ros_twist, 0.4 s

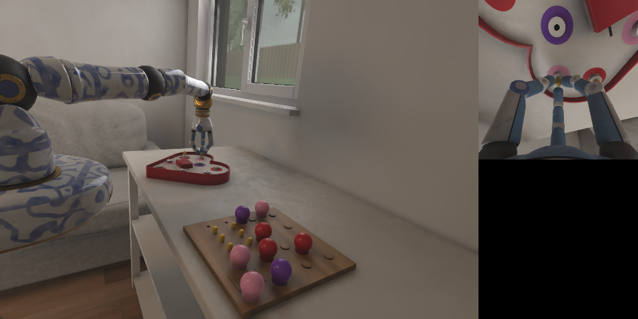R 547 463 69, 2 3 -100, -65 76 1, 13, tips 0 -14 146, 11 8 147, -13 7 146. Camera 287 -603 352, 36 89 -27, 93 -36 8

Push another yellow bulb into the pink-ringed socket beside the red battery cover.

twist: {linear: {x: -0.015, y: -0.161, z: 0.045}, angular: {x: -0.01, y: -0.01, z: -0.38}}
gripper: {position: 0.032}
thumb: {thumb_x: 0.000, thumb_y: -0.017, thumb_z: 0.002}
index: {index_x: 0.016, index_y: 0.008, index_z: 0.001}
middle: {middle_x: -0.015, middle_y: 0.008, middle_z: 0.000}
